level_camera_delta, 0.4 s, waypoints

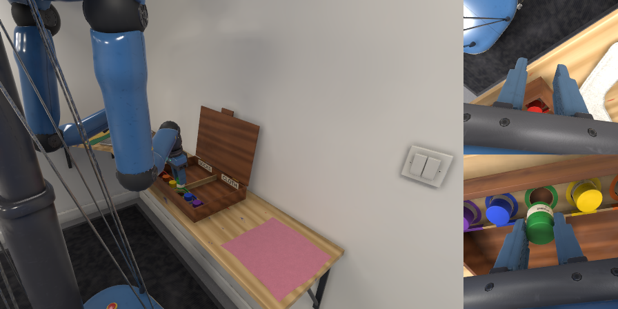R -191 529 916, 13 99 10, -66 1 75, 33. L -458 501 1061, 0 100 0, 8 0 100, 34. Base. Camera 627, 2 40 91, 100 -5 0

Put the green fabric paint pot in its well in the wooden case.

R496518500500500501492 L500499500500500500500 B500500500
